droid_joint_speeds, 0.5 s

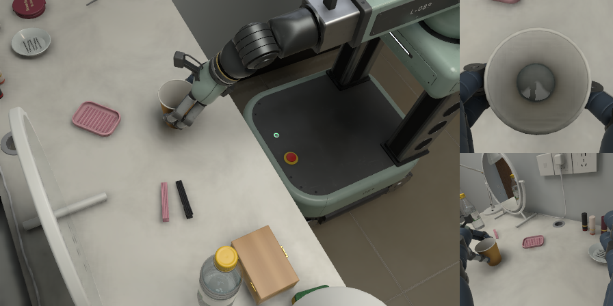R joints 35 85 51 86 -81 7, 604 -261 995, 69 72 -8, 70 -69 -19, 126, tips 0 -75 146, 12 74 147, -12 74 147. L joints -2 84 48 22 -60 45, 618 75 803, 42 -34 -85, -63 -77 -1, 61, tips 0 41 146, 12 -37 147, -12 -37 147. Torso joints 546. Camera 844 599 1566, -30 -42 -85, -89 45 9

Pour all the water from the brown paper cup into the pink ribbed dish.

[0.00, 0.00, 0.000, 0.00, 0.00, 0.00, 0.00, 0.000, 0.000, 0.000, 0.000, 0.000, 0.000, 0.000, 0.000, 0.000, -0.03, 0.11, 0.022, -0.11, -0.11, 0.05, 0.66, 0.000, -0.014, 0.000, 0.000, 0.011, -0.001, 0.000, 0.009, -0.002, 0.000]
